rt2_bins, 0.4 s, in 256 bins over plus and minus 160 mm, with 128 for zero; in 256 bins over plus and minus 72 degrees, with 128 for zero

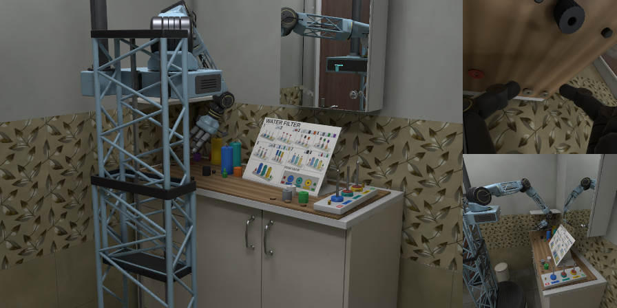R 679 395 977, -28 40 -87, -93 -33 15, 60, tips 0 -43 167, 30 124 157, 0 41 169, -30 124 157. Base. Camera -1349 -1188 1493, 81 55 -20, 56 -83 0

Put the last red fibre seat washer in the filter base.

0 152 188 96 133 131 110 154 128 128 128 128 128 128 128 128 128 128 128 128 128 128 128
